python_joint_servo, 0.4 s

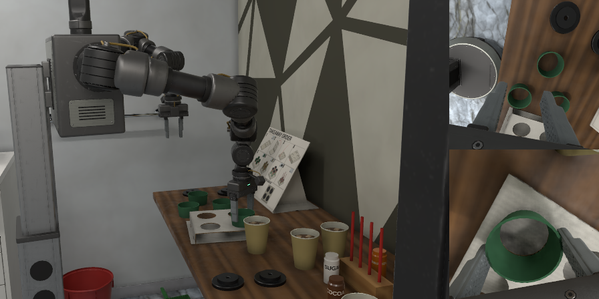R joints 78 5 -119 74 -58 -3 39, 523 -88 72, 0 0 -100, -85 -53 0, 80. L joints 108 51 -117 128 -73 1 69, 414 331 288, 0 0 -100, 99 -10 0, 42. Torso joints 887. Base. Camera -119 -1550 614, 36 91 -20, 93 -37 -1
right.servo_j([1.369, 0.091, -2.075, 1.288, -1.017, -0.058, 0.679])
right.gripper.move(0.080)
left.servo_j([1.889, 0.885, -2.044, 2.235, -1.271, 0.020, 1.204])
left.gripper.move(0.042)
torso.move(0.887)
base.move(0.000, 0.000, 0.000)

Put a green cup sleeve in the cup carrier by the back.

right.servo_j([1.369, 0.090, -2.075, 1.286, -1.017, -0.056, 0.679])
right.gripper.move(0.093)
